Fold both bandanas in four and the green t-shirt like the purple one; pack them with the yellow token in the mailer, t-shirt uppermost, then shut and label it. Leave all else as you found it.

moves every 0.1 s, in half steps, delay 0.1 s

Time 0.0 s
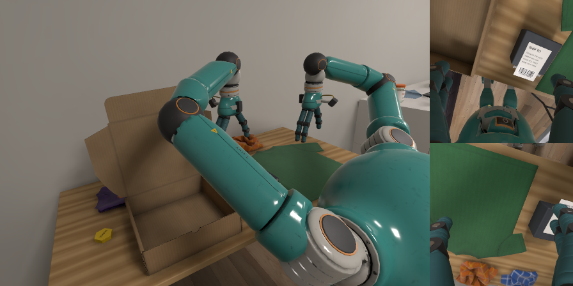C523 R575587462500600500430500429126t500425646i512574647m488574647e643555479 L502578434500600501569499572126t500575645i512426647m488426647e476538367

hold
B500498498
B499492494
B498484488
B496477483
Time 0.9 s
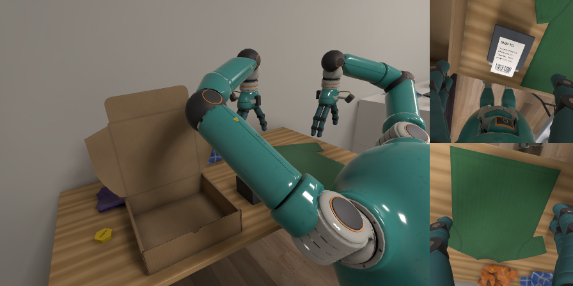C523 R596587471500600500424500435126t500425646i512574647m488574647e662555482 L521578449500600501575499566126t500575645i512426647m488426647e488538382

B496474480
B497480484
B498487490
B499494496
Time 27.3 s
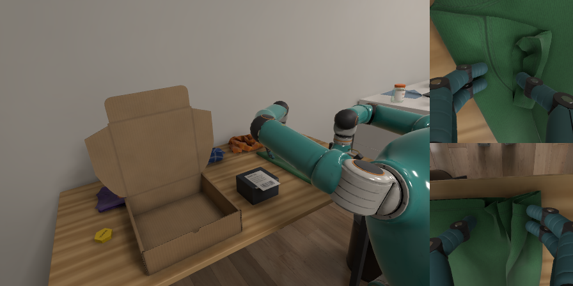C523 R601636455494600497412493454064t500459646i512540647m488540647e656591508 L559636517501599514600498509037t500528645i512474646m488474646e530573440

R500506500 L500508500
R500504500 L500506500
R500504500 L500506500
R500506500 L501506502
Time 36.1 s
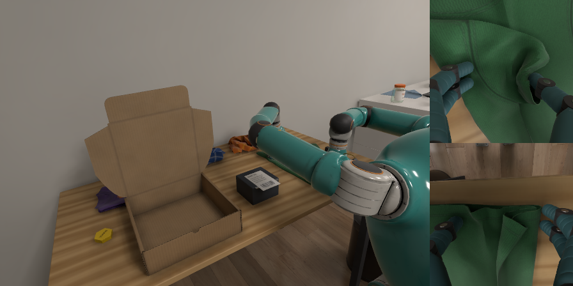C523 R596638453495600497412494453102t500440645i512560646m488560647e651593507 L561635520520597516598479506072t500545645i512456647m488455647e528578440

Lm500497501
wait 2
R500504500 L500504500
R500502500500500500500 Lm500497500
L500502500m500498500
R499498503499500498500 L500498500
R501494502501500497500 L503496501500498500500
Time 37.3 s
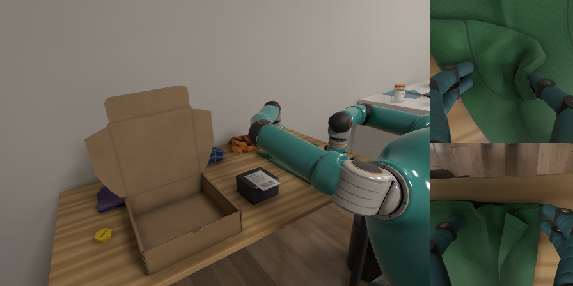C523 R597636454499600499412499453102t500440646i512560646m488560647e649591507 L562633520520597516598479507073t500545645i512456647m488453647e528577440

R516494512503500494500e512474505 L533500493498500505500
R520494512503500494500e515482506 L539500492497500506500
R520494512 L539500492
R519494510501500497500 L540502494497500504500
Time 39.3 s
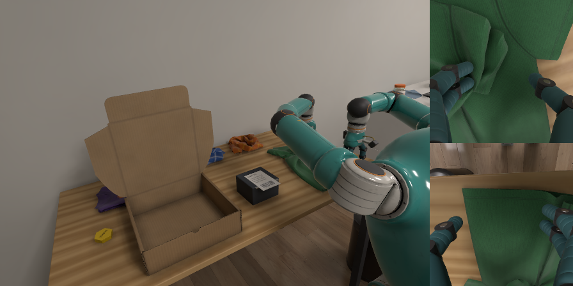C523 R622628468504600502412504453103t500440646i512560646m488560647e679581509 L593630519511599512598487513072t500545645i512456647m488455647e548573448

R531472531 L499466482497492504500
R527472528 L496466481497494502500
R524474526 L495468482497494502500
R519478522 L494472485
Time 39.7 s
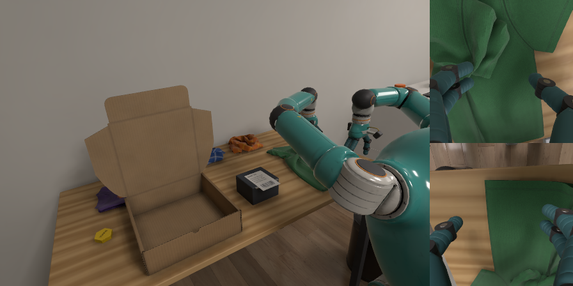C523 R628622474504600502412504453103t500440646i512560646m488560647e690577507 L592622515509599510598489519072t500545645i512456647m488455647e547568447

R516482516 L495478487498496501500
R511488512 L495486491
R507494508 L497492495498498501500
L498496497
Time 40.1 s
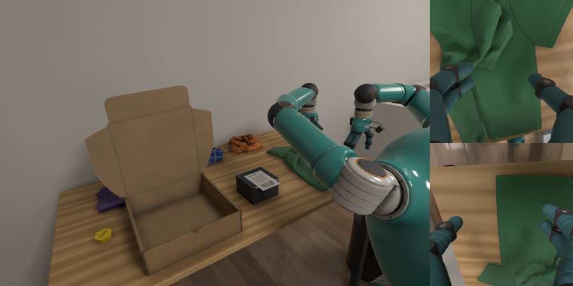C523 R631619477504600502412504453103t500440646i512560646m488560647e696575505 L591618512508599510597490522072t500545645i512456647m488455647e545565445

R501498502
hold
R500500500
Rt500504500i500495500m500496500 Lt500496500i500504500m500504500
R504500503t500512500i500487500m500489500 L501500502t500488500i500512500m500511500
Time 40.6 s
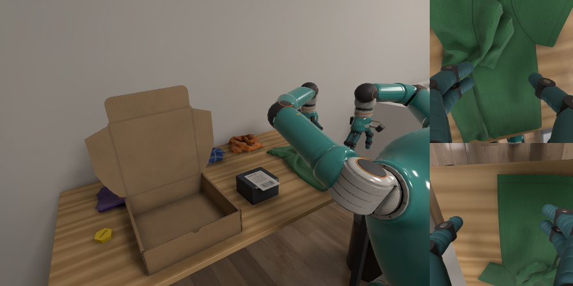C523 R632619478504600502412504453103t500440646i512560646m488560647e697575505 L591618512507599509597491522072t500545645i512456647m488455647e545564445

R508500507i500487500m500489500 L500500504503504501500t500488500i500512500m500511500
R518498513498504501500t500508500i500487500m500489500 L502500508503508501500t500488500i500512500m500512500
R524498519499506503500t500504500i500487500m500488500 L503502510503510501500t500488500i500512500m500513500
R530498525499506503500t500504500i500488500m500488500 L504502511504512503500t500488500i500512500m500513500
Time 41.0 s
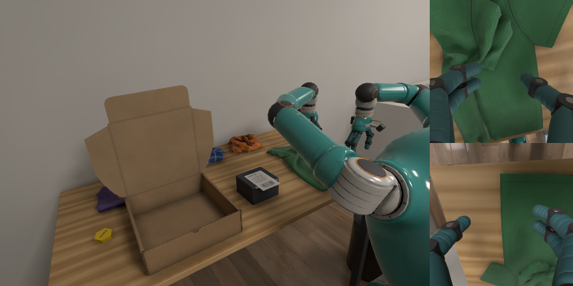C523 R634618479504600502411504454079t500451646i512546646m488548647e700574504 L591618513507599510598491519048t500532646i512468647m488467647e546564445

R533498530499508503500t500506500i500488500m500488500 L503502514505514502500t500496500i500504500m500505500
R532496533499510503500t500508500i500488500m500488500 L503504514505516502500t500492498i500507498m500507498
R531496535500508500500t500509500i500488500m500488500 L504506516505516502500t500497500i500504500m500504500
R529498536500508500500t500511500i500490500m500488500 L506506515506516503500t500492497i500506498m500507498
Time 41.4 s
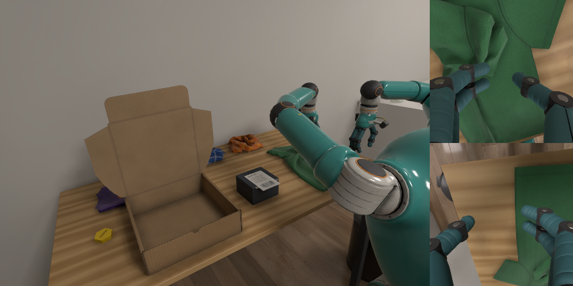C523 R640618485502600501409502460058t500457646i512531646m488534647e711573498 L592618516507599513599492509027t500522645i512478646m488477647e547565446

R527498536499508503500t500512500i500495500m500494500 L503506514506514503500t500483494i500513496m500514496
R523498537499508503500t500512500i500496500m500495500 L503506514505514502500t500498500i500502500m500502500
R523498537499508503500t500503500i500499500m500498500 L503508514505516502500t500494499i500506499m500506499
R520500537501510502500t500507498i500493499m500491498 L503508514505516502500t500510504i500494503m500494503
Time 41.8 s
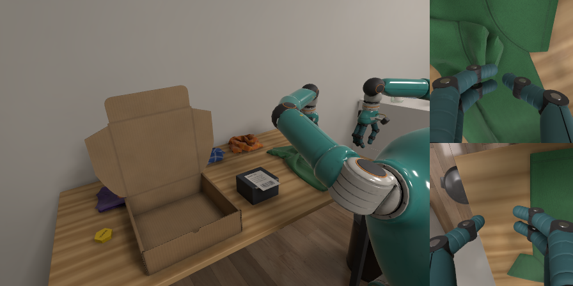C523 R646617493501600500406501465035t500471646i512522646m488523647e719571492 L593620519507598516600493497005t500509642i512488644m488488644e549567447

R518500536500512500500t500504500i500499500m500498500 L504510511506516503500i500495502m500495502
R514500538500512500500t500508498i500496499m500495499 L504510511506516503500
R513500541500512500500t500516494i500489496m500490496 L502514512505516502500
R511500544500514500500t500501501i500502501m500502501 L502520512505514502500m500499500
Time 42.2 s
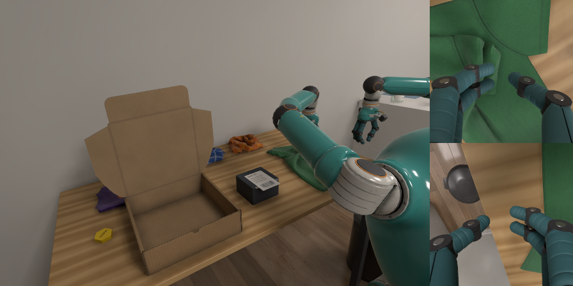C523 R650617501500600500404500473024t500477645i512519646m488519646e723570489 L594622522507598519599496485018t500518645i512483646m488483647e550568448

R506500544500514500500 L504526511506514503500
R504500539500512500500t500493503m500507502 L503528510506512503500
R501500534502510499500e492500507 L502526508505510502500
R499500523502508499500 L500520504505508502500
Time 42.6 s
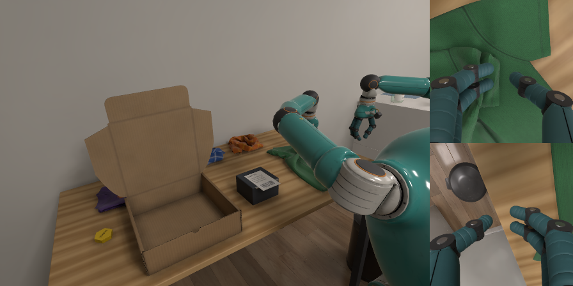C523 R652617510500600499402500482023t500479645i512520647m488519647e723571490 L594627524507597523597499475020t500519645i512482647m488482647e550571448

R499500514m500501500 L499512503
R501500506
L501502502
hold
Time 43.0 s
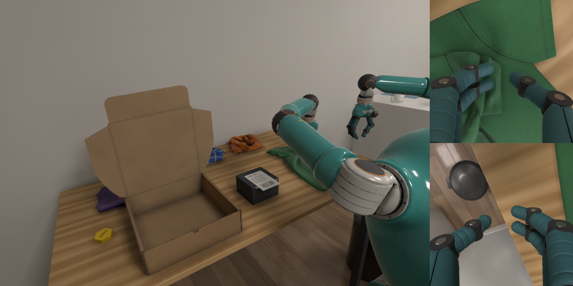C523 R652617514500600500401500486025t500478645i512520647m488521647e722571490 L594630525507597525596500471020t500519645i512482647m488482647e549573448

hold
L498506497
L499514494500502500500
L498520497
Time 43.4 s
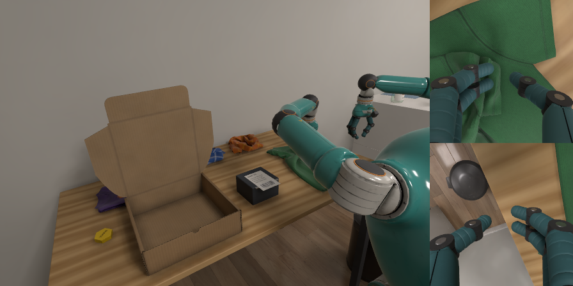C523 R652617514500600500401500486025t500478645i512520647m488521647e722571490 L594630525507597525596500471020t500519645i512482647m488482647e549573448

L499522498
L500520500
L500514500
L500510500
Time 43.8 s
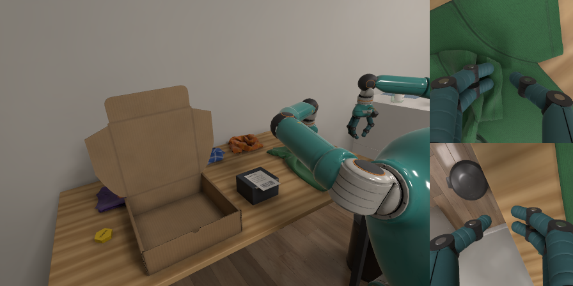C523 R652617514500600500401500486025t500478645i512520647m488521647e722571490 L594635525508597525595500470020t500519645i512482647m488482647e548575448

hold
hold
hold
L498502501t500495500i500505500m500505500
hold
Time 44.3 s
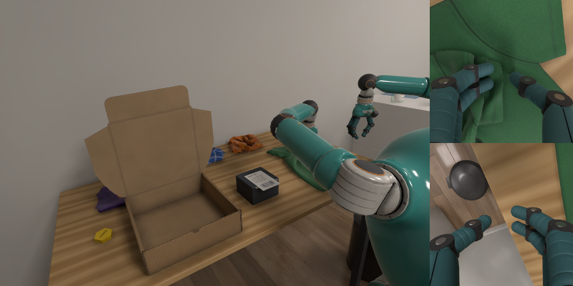C523 R652617514500600500401500486025t500478645i512520647m488521647e722571490 L594636525508597525595500470020t500519645i512482647m488482647e548576448

L497500502t500495500i500505500m500505500
L497500502t500495500i500505500m500505500
L494500501t500495500i500505500m500505500
Lt500495500i500505500m500506500
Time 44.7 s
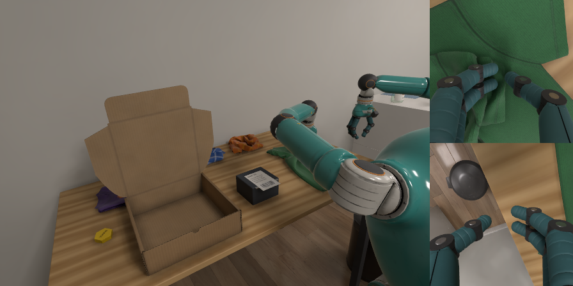C523 R652617514500600500401500486025t500478645i512520647m488521647e722571490 L593636525508597525595500470007t500512646i512488647m488488647e548576448

Lt500495500i500505500m500506500
Lt500495500i500505500m500506500
Lt500495500i500506500m500506500
Lt500495500i500506500m500506500
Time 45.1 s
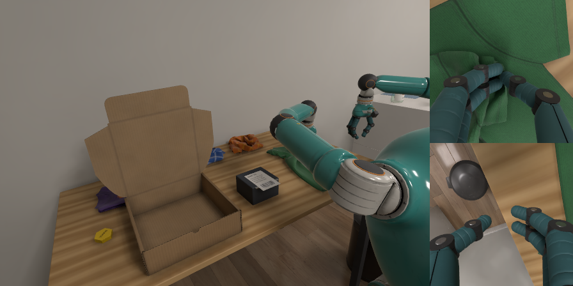C523 R652617514500600500401500486025t500478645i512520647m488521647e722571490 L593636525508597525595500470000t500506646i512494647m488495647e548576448

Lt500495498i500504498m500505498
Lt500484491i500513493m500514493
Lt500474484i500521488m500521488
Lt500473482i500522487m500522487
Lt500475484i500521488m500520488
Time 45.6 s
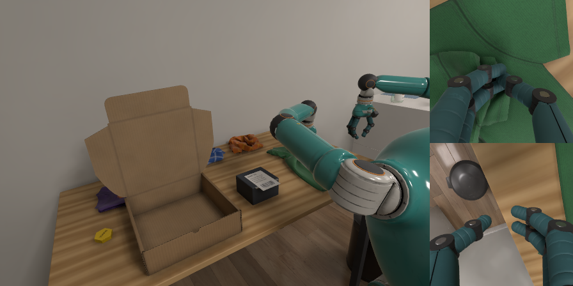C523 R652617514500600500401500486025t500478645i512520647m488521647e722571490 L593636525508597525595500470000t500501644i512498646m488500646e548576448

Lt500477484
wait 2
L496492500500498500500
L493482499497494499500
L486468499494490501500
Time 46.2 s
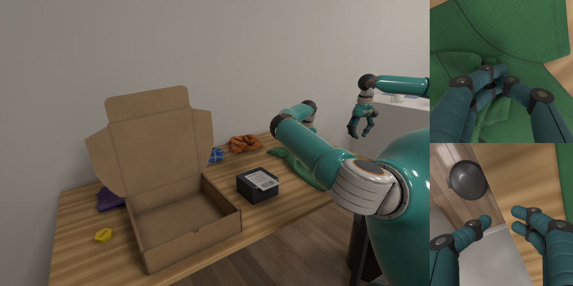C523 R652617514500600500401500486025t500478645i512520647m488521647e722571490 L592635525507597525596500471000t500498643i512501645m488503645e548576448

L480458497492488502500
L477456497494486501500
L475462496494484501500
L471464493493484499500t500507503i500495502m500493502
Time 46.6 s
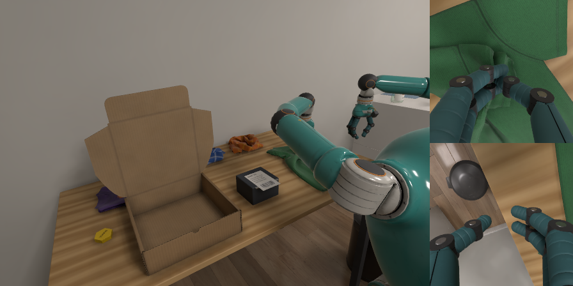C523 R652617514500600500401500486025t500478645i512520647m488521647e722571490 L589628524505598521598499479000t500498643i512501645m488503645e548572448

L472468491493482499500
L470470491494482501500
L470472491494482501500
L469476490495482498500t500505501m500496501
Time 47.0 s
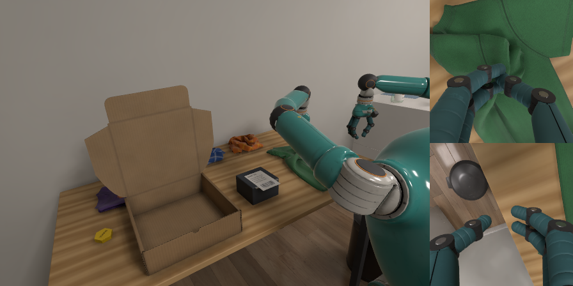C523 R652617514500600500401500486025t500478645i512520647m488521647e722571490 L583620522503599517600499492000t500500644i512497646m488500645e547568447

L469482490495484498500m500495501
L475488491496488500500
L483494494497492502500i500499500
Lt500504501m500496502
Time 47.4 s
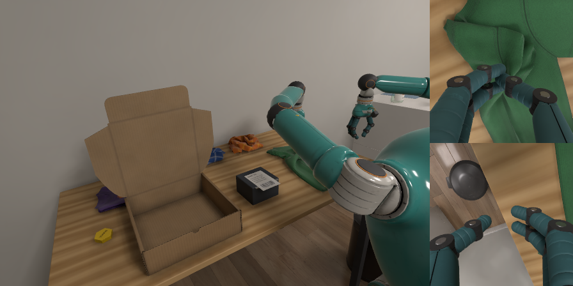C523 R652617514500600500401500486025t500478645i512520647m488521647e722571490 L576616520502599513600498504000t500501643i512497646m488500645e545566445

hold
L500500500m500495502
Lt500504501
Lt500505501i500498501m500494502
L504500503t500512502i500491502m500487503
L507502505t500525503i500480502m500474504
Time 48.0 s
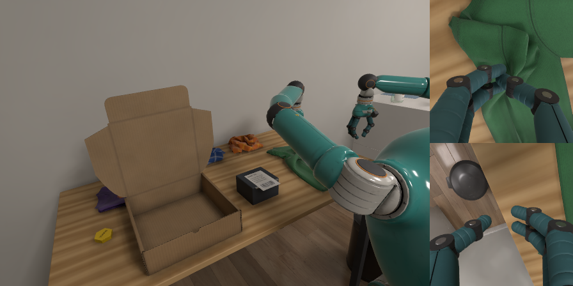C523 R652617514500600500401500486025t500478645i512520647m488521647e722571490 L575616520501599512600499505000t500502642i512498646m488500644e544565445

L512506509t500531503i500475502m500469504
L516512512t500524501i500477500m500476501
L520516516t500512500i500486499
L523518517501498502500t500504500m500495499
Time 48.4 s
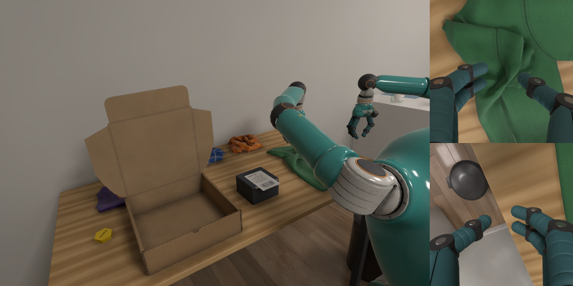C523 R652617514500600500401500486025t500478645i512520647m488521647e722571490 L578618522501599512600499505044t500532645i512472647m488470648e548566446

L523520517t500499500i500498499m500499499
L520520516
L517520514503498501500i500501500m500501499
L514522513m500501500
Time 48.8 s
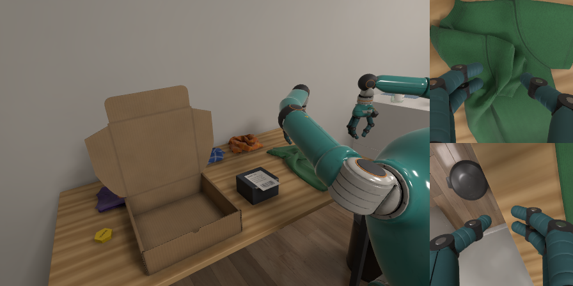C523 R652617514500600500401500486025t500478645i512520647m488521647e722571490 L583622526500599513600499506047t500533645i512468646m488468647e555569449

L512522509
L509524509
L508524507t500499501m500501500
L505524504t500498501i500501500
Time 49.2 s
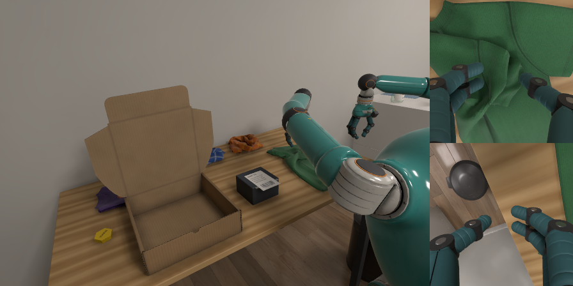C523 R652617514500600500401500486025t500478645i512520647m488521647e722571490 L585627528500599513600499507046t500533645i512469647m488469647e558572450

L504524503
L501522502t500499500
L501520502
L500518500
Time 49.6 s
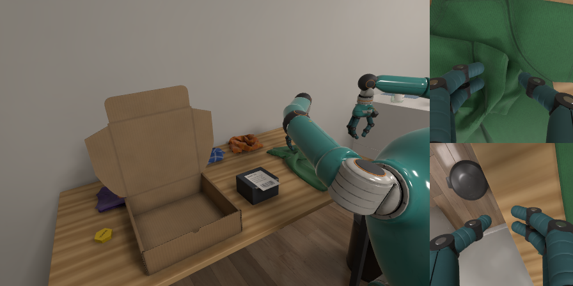C523 R652617514500600500401500486025t500478645i512520647m488521647e722571490 L586632528500599514600500507044t500531646i512470647m488469647e559575451

L500516500
L498514501
L500512500
L500510500
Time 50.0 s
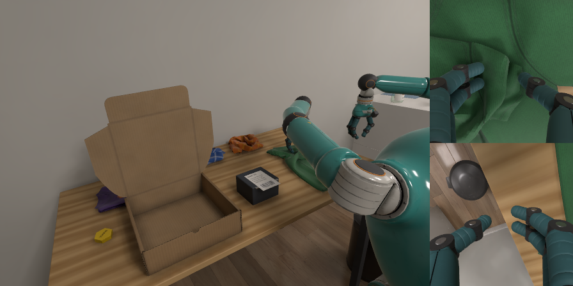C523 R652617514500600500401500486025t500478645i512520647m488521647e722571490 L586635528499599514600500507044t500531645i512470647m488469647e559577451

L500506500
L500504500
hold
hold
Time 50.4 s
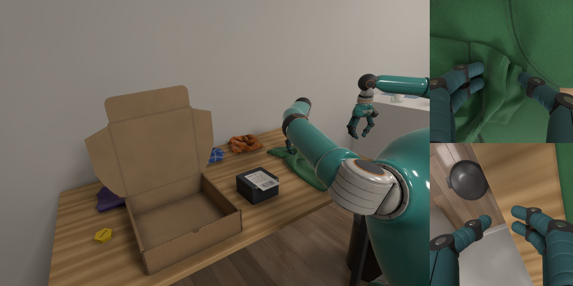C523 R652617514500600500401500486025t500478645i512520647m488521647e722571490 L586636528499599514600500507044t500531645i512470647m488469647e559578451

hold
Lt500495500i500505500m500505500
L500500500498500501500
Lt500495500i500505500m500505500
L502502499t500495500i500505500m500506500
Lt500495500i500505500m500506500
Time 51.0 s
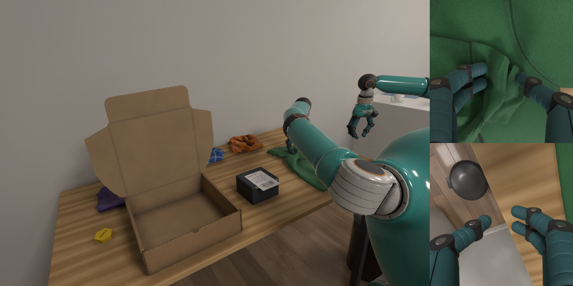C523 R652617514500600500401500486025t500478645i512520647m488521647e722571490 L586636528499599513600500507035t500526645i512474647m488474647e560578451

Lt500495500i500505500m500506500
Lt500495500i500505500m500506500
Lt500495500i500505500m500506500
Lt500495500i500505500m500506500
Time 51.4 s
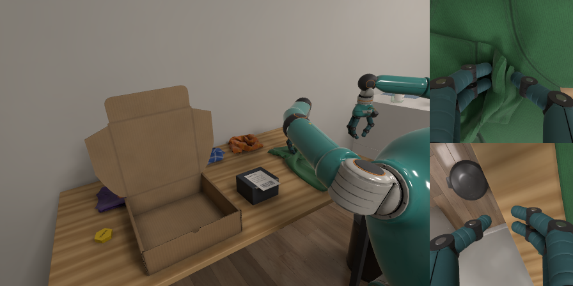C523 R652617514500600500401500486025t500478645i512520647m488521647e722571490 L586637528499599513600500507023t500520645i512480647m488480647e560578451

Lt500495500i500505500m500506499
Lt500495500i500505500m500507499
Lt500495500i500505500m500506499
Lt500495500i500505500m500505500
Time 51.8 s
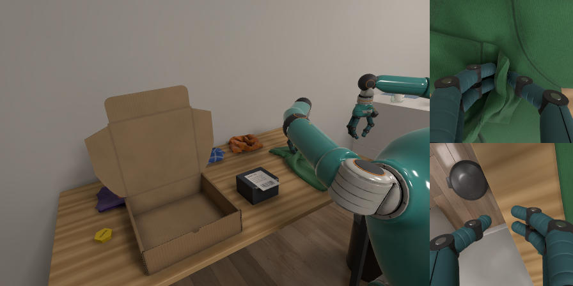C523 R652617514500600500401500486025t500478645i512520647m488521647e722571490 L586637528499599513600500507011t500514646i512486647m488486647e560578451

Lt500495500i500505500m500505500
Lt500494500i500505500m500505500
Lt500494500i500506500m500506500
Lt500493499i500507499m500507499
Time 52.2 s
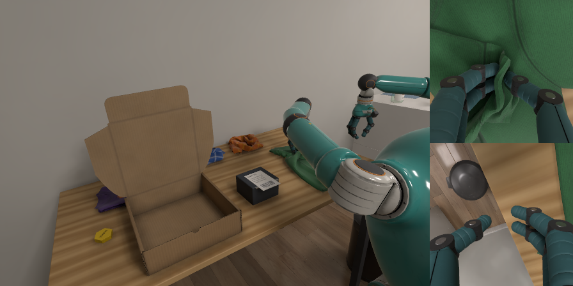C523 R652617514500600500401500486025t500478645i512520647m488521647e722571490 L586637528499599513600500507003t500510646i512490647m488489648e560578451

L500500500t500498499i500508499m500509499
Lt500496498i500507498m500505498
Lt500484493i500512494m500513494
Lt500473486i500519490m500520490
Lt500467480i500525486m500525486
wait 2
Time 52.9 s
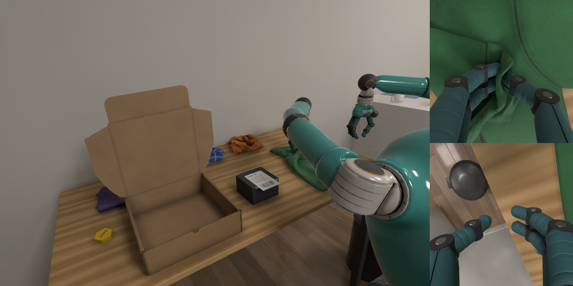C523 R652617514500600500401500486025t500478645i512520647m488521647e722571490 L586636528499599513600500507000t500508647i512492648m488492648e560578451

hold
R497500504 L500498500
R495500507500502500500 L498494501500498500500
R492500514 L496488500500496500500
R488502520500504500500 L495484498500496500500
R483502528500504500500 L489478497500494500500
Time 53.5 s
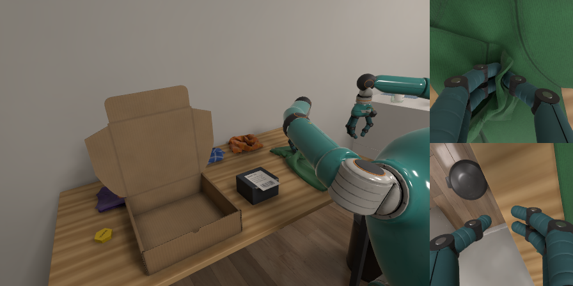C523 R651617515500600500401500487025t500478645i512520647m488521647e720571492 L585635528499599513600500508000t500508647i512492648m488492648e560577451

R476502531500504500500 L483476494498492501500
R472502536500506500500 L480474493497492499500
R470504537500506500500 L477472492497492499500
R469506538500506500500 L472474491498492501500
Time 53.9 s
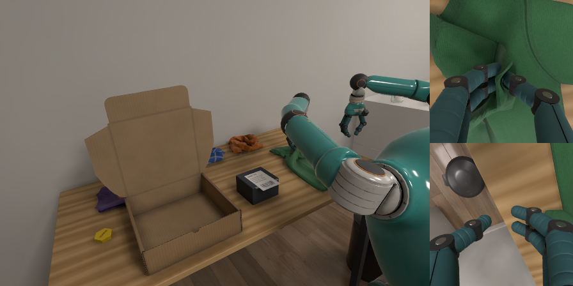C523 R646618522500600500400500490025t500478645i512520647m488521647e715574496 L582630527498599512599500513000t500508647i512492648m488493648e557574450

R467506539503506501500 L471476489498492501500
R460506538503506501500 L465476487497488499500
R451508539500506500500 L459476484495486498500e472480486
R443512538500508500500 L451476482495486498500e467480486
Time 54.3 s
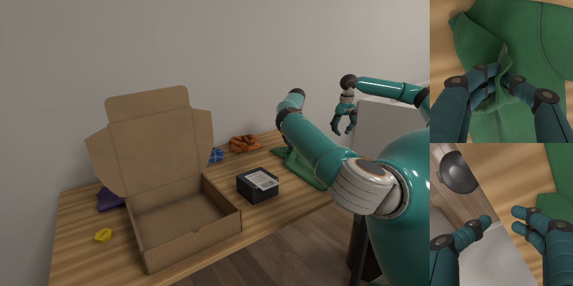C523 R639619530500600500400500495025t500478645i512520647m488521647e706578502 L576625525498599510598500520000t500508647i512492648m488493648e552571449

R441514538502508499500e437508523 L448478481496488500500e464482485
R444514531502506499500 L450482480496488500500
R448514526501506502500 L451486482495486498500
R458516519501506502500 L456494483495486498500
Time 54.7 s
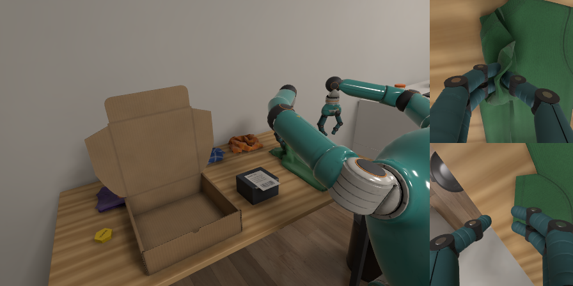C523 R627622538500600500400500500025t500478645i512520647m488521647e692580507 L565620520497600507596501529000t500508647i512492648m488493648e544567445

R467518514 L463498484495488498500
R470518512502502499500 L467500486497490499500
R474518510500502500500 L468500488497490499500
R477518508500504500500 L471502489496488497500
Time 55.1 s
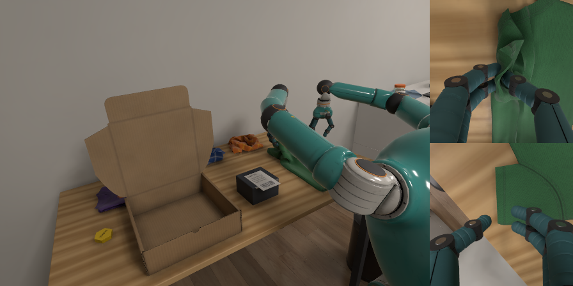C523 R619626542500600500400500503025t500478645i512520647m488521647e684583509 L557619517498600504593500538000t500508647i512492648m488493648e539566443

R483520507 L476502490496488497500
R486518503 L482502492497492499500
R491514500501502502500 L485502494497494499500
R495510498 L491502496
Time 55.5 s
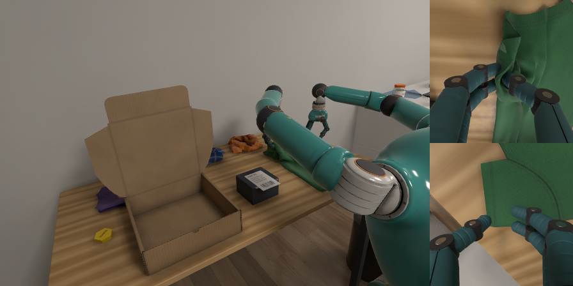C523 R615629543500600500400500505025t500478645i512520647m488521647e680584509 L552619515499600501589500545000t500508647i512492648m488493648e535567442

R497506499 L495502498499498498500
L497500499500498500500
L500500500
hold
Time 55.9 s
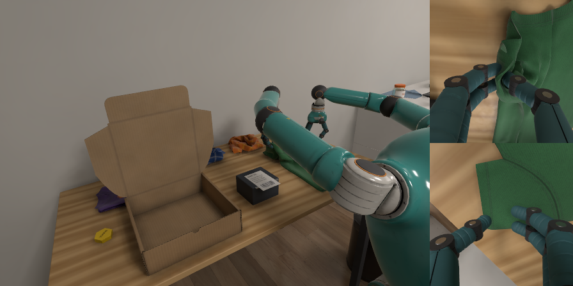C523 R614631543499600500400499506025t500478645i512520647m488521647e679585509 L550620514500600500588500547000t500508647i512492648m488493648e534567441

hold
hold
R500502500
R503512501
R507524501
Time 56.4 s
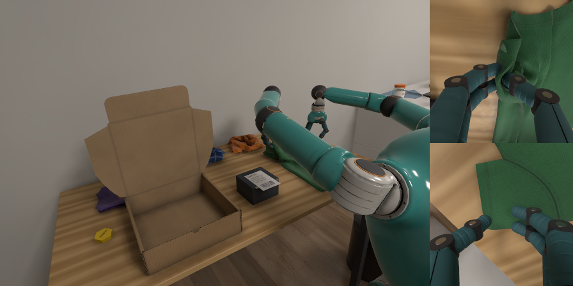C523 R614631543499600500400499506025t500478645i512520647m488521647e679585510 L550620514500600501588500547000t500508647i512492648m488493648e535567441

R509530500
R507530501
R504520500
R502512499
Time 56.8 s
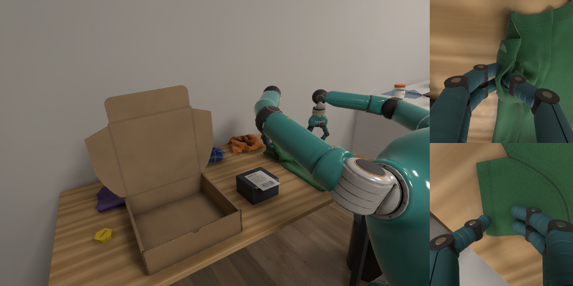C523 R616637543499600500400499506025t500478645i512520647m488521647e681588509 L550620514500600501588500547000t500508647i512492648m488493648e535567441

R500508500
R500506500
R500506500
R500506500
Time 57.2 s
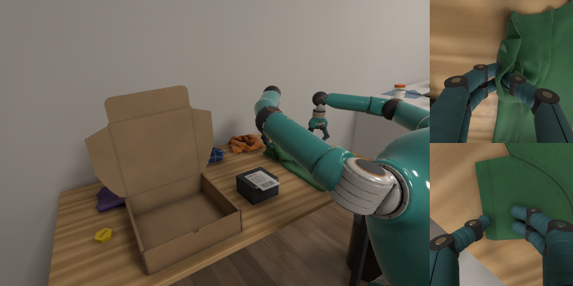C523 R616639543499600500400499506025t500478645i512520647m488521647e682589509 L550620514500600501588500547000t500508647i512492648m488493648e535567441

R500508500
hold
hold
Rt500499501i500501500
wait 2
Ri500501500
Rt500505500i500495500m500496500
R497506499
R496506500t500505500m500495500
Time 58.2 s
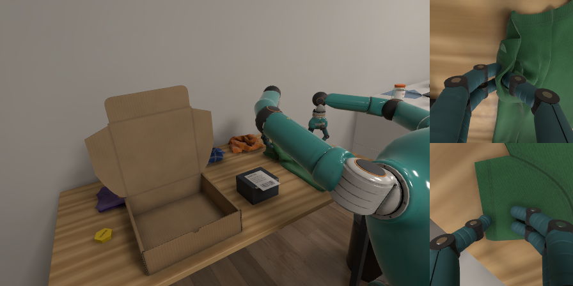C523 R616639543499600500400499506021t500480646i512519647m488519646e682589509 L550620514500600501588500547000t500508647i512492648m488493648e535567441

R494508501t500505500i500495500m500495500
Rt500505500i500495500m500496500
R496506500t500505500i500495500m500496500
R496506500t500504500i500495500m500496500
